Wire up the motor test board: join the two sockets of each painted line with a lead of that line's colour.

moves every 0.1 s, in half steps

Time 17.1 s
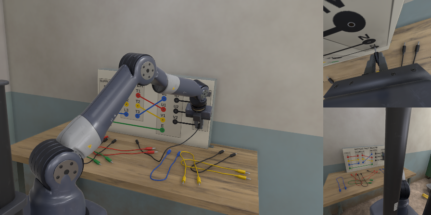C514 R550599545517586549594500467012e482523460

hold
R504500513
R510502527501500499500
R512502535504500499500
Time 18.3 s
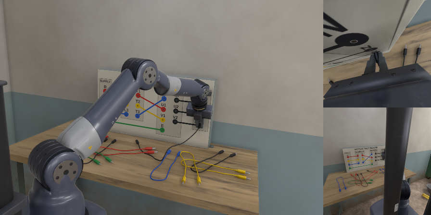C514 R551599548516586548594501467012e484527463

R500500500
R499500499
hold
hold
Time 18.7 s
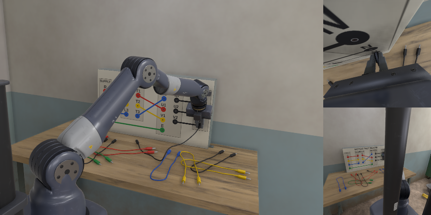C514 R551599548517586548594500467012e484526462

R499498499500500500516
hold
R497490494
R494480489
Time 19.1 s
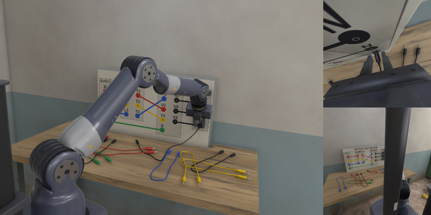C514 R551598548517586548594500467028e483525462

R486468480500498500500
R476462476500496500500
R454468481500490500500
R429484491499484501500
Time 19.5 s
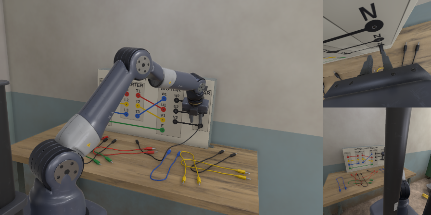C514 R543592544514586549596500472028e479519457

R407500502499478501500
R395512507500474500500
R391518509500472500500
R391522509499472501500
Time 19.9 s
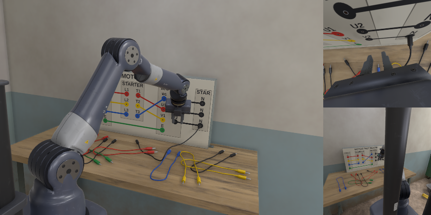C514 R521595546505586550600500491028e470512455

R391526509499472501500
R392528507500474500500
R392530507500474500500
R397532509499474501500
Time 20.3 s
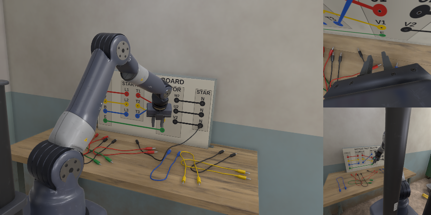C514 R497601548495587550599500511028e462509456

R401534508499474501500
R409532505500478500500
R433524504500484500500
R458514502500488500500
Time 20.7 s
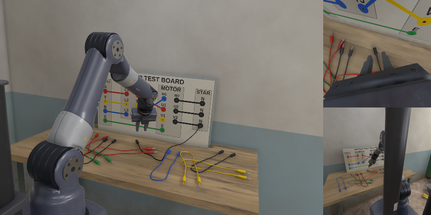C514 R480608549487587548597500525028e457508458

R480506500
hold
hold
hold
R501500499
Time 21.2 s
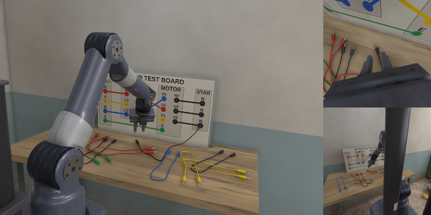C514 R478608550487587548596500527028e456508459

hold
R503500497
hold
R501500499
hold
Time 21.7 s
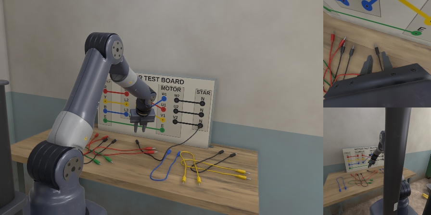C514 R479609550487587548596500527028e456509459

hold
R497510506
R494526514
R491544523
R490556524500502500500
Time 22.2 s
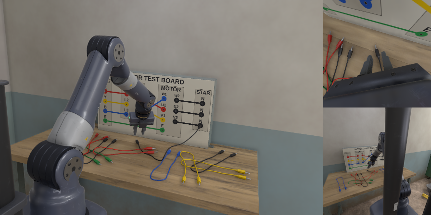C514 R478614553487587548596500527028e457512463

R491556517
R494548508
R499530501501500501500
R501518499
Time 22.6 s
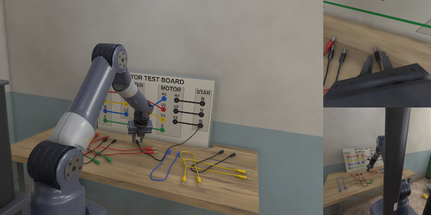C514 R476625555487587548596501526028e459517469

R501508499
hold
hold
R500500497500500500472
hold
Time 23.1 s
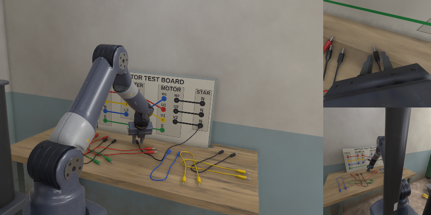C514 R477626555487587548597500526028e459517470

hold
hold
R499500499
hold
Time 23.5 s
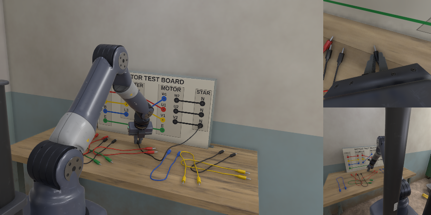C514 R477626555487587548597500526012e459517470

R499494499
R499484499
R503466500
R507446499500504500500
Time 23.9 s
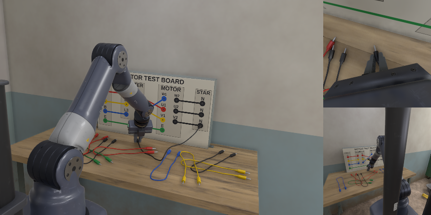C514 R477623555487587548597501526012e459516468

R520430495500510500500
R537420492500520500500
R554414489500528500500
R564414488500534500500
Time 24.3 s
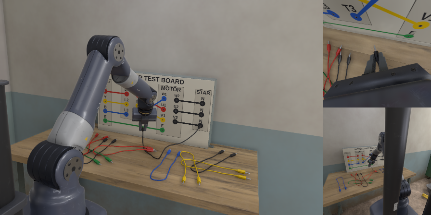C514 R484606554493587549599501512012e457510460

R568422487500538500500
R569428485500540500500
R569442485499538499500
R565454486499536499500
